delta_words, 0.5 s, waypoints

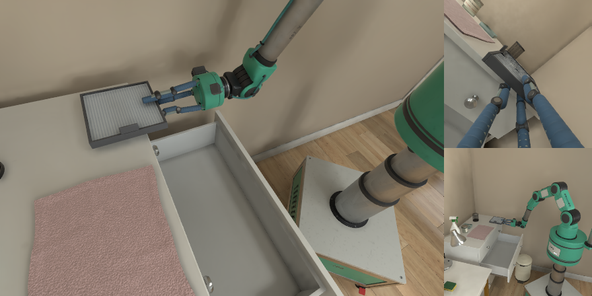R -156 407 431, -89 1 -45, 0 -100 -1, 29. Camera 801, 7 80 60, 100 -9 0

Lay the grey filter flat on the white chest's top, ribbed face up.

R down 5 near 2 tipaway 0 close 29
